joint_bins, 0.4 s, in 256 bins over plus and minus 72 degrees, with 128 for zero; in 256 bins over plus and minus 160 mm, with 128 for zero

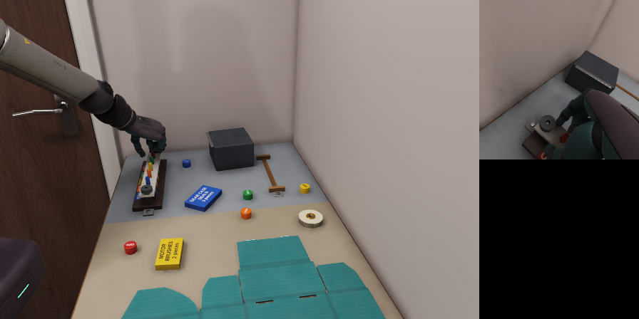R joints -89 30 -14 100 -33 16 80, 197 562 58, -17 25 -95, 82 57 0, 18, tips 15 24 124, 15 70 125, 6 44 74, -10 40 66, -21 39 60. Torso joints 600. Base. Camera 605 -288 483, -16 88 -45, 99 17 -3

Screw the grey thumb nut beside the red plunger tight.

158 132 164 117 131 134 78 46 128 128 128 128 130 129 128 128 128 128 128 128 128 128 128 128 128 128 128
